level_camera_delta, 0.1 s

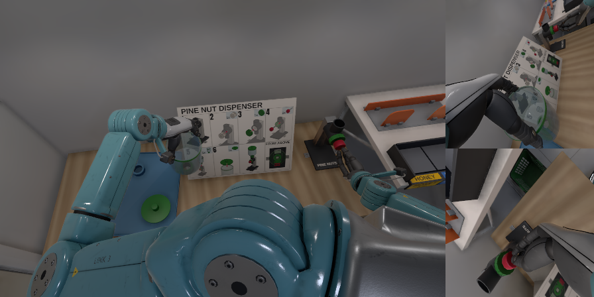R 397 697 434, -14 -1 99, 17 98 3, 0, tips 15 40 123, 21 53 124, 4 56 124. L -128 573 386, 0 100 0, -58 0 -82, 96, tips 15 13 123, 21 -105 125, 4 -100 126. Base. Camera 836, -2 84 55, 100 3 0

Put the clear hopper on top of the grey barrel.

R499500506500500500505t500496502i500504501m500501501 L500499500500500500489t500481504i500507502m500506500
